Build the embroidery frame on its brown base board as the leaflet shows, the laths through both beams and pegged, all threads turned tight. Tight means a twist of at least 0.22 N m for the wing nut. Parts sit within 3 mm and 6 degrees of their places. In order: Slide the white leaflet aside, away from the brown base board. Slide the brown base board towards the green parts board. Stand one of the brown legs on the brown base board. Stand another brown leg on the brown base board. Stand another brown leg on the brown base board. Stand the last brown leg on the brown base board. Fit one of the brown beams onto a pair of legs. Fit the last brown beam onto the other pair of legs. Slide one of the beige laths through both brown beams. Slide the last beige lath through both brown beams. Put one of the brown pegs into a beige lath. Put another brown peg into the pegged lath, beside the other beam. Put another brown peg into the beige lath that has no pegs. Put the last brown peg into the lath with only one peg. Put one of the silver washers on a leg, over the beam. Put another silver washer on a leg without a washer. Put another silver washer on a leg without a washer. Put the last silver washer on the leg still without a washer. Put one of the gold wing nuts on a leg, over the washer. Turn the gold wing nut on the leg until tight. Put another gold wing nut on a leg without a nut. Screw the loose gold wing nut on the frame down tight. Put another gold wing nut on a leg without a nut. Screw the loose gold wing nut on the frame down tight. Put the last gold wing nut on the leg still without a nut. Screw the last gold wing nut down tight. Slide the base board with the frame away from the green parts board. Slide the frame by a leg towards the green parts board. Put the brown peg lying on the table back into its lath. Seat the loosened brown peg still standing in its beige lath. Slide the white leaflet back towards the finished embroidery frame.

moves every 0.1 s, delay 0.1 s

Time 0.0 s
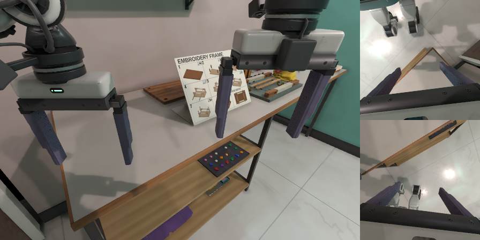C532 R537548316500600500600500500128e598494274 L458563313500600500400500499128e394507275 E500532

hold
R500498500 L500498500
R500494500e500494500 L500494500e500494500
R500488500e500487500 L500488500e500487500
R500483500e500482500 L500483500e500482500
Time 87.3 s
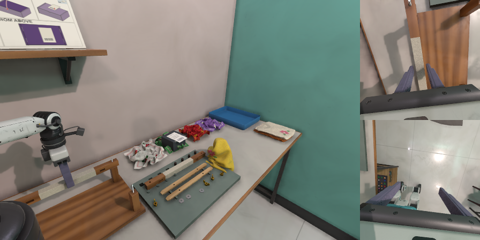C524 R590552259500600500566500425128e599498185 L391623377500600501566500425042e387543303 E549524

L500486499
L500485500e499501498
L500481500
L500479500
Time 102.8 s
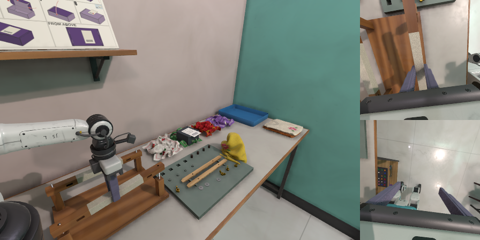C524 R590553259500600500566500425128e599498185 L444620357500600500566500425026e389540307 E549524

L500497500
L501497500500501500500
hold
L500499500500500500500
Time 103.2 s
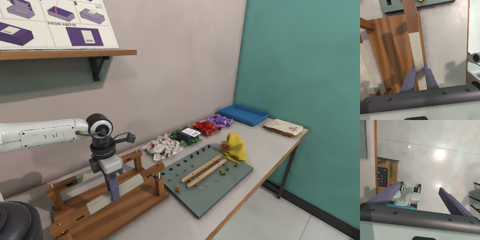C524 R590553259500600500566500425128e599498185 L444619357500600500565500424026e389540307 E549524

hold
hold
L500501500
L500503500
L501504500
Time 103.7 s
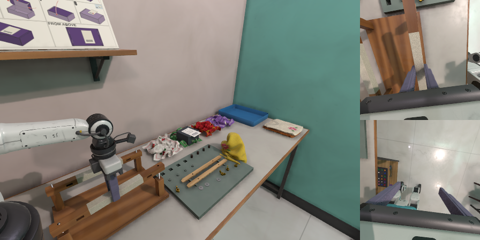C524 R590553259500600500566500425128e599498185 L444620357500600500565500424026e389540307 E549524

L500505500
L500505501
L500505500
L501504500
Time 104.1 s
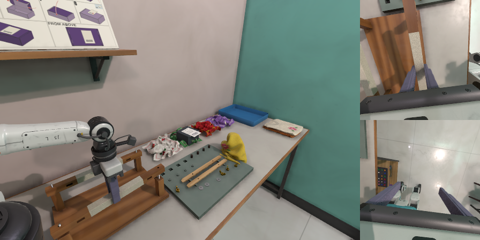C524 R590553259500600500566500425128e599498185 L444622357500600499565500424026e390540308 E549524

L500504500
L500505500
L500505500
L501505501
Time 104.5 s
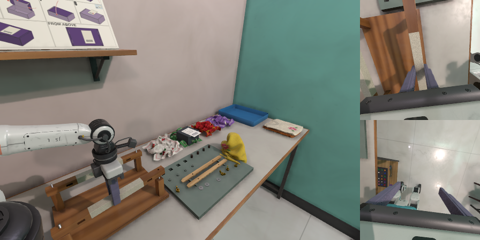C524 R590553259500600500566500425128e599498185 L444624357499600499565500424026e390540308 E549524

L501505501
L500505500
L500505500
hold
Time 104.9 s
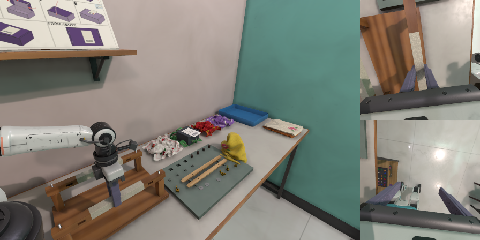C524 R590553259500600500566500425128e599498185 L444626357499600499565500424026e390540309 E549524

hold
hold
L500500500
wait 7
L500500500500500500517
hold
hold
hold
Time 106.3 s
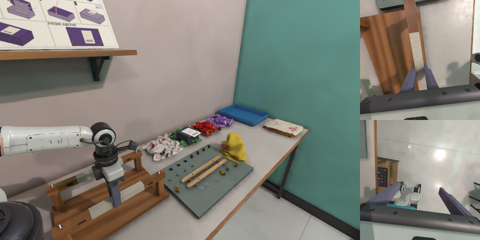C524 R590553259500600500566500425128e599498185 L444626357499600499565500424026e390540309 E549524

hold
hold
hold
hold
L500494500
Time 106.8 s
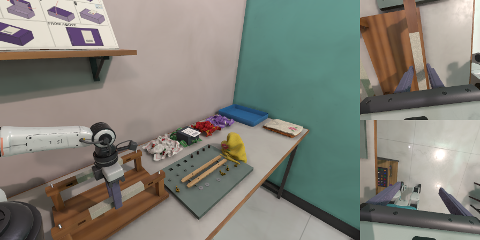C524 R590553259500600500566500425128e599498185 L444626357499600499565500424043e390540309 E549524

L500488500501499500490
L500484500
L503482500
L515481501
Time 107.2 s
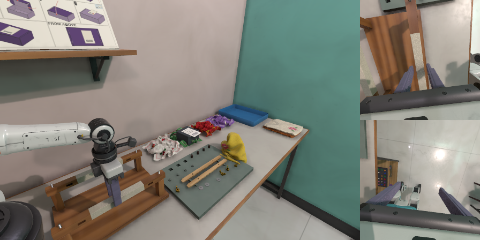C524 R590553259500600500566500425128e599498185 L444621357499600500566501425033e390540308 E549524

L529483502
L540492502499501500500
L546502503
L548509504
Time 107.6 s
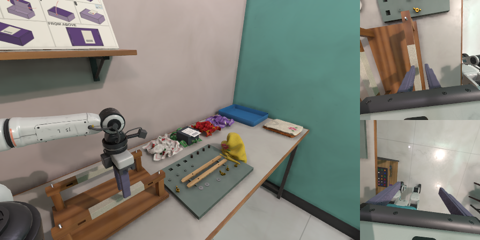C524 R590553259500600500566500425128e599498185 L456615358500600500565500424033e394541315 E549524

L548512506
L547513511
L545513516501500499500
L542514521
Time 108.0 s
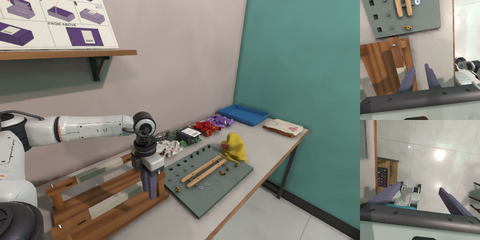C524 R590553259500600500566500425128e599498185 L479621362499600499565500424033e413546334 E549524

L539514526
L537513530e540507520
L534513533e541506517
L531513537e541506514
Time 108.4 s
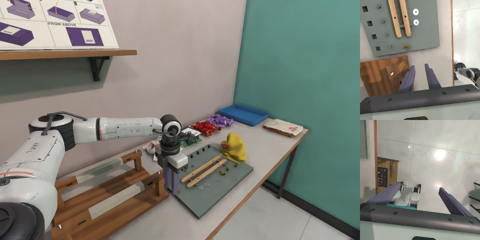C524 R590553259500600500566500425128e599498185 L497627374499600499565500424033e432550344 E549524

L528513539
L526511540
L523511537
L517509528
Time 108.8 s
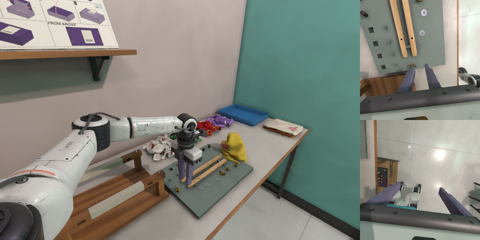C524 R590553259500600500566500425128e599498185 L508632388500600499565499424033e447553347 E549524

L511505519
L505502510
hold
hold
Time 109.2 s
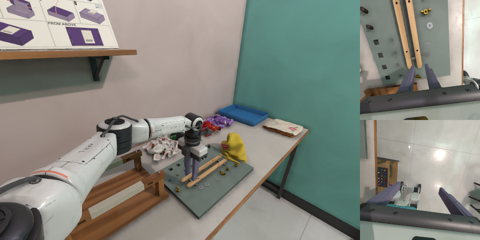C524 R590553259500600500566500425128e599498185 L513634397500600499565499424033e458555348 E549524

hold
hold
L499507502500500500494
L500515502
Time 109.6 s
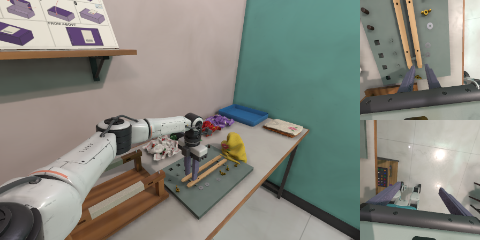C524 R590553259500600500566500425128e599498185 L513634397500600500565500424033e458555348 E549524

L501520501
L500521501
L500520501
L500517501
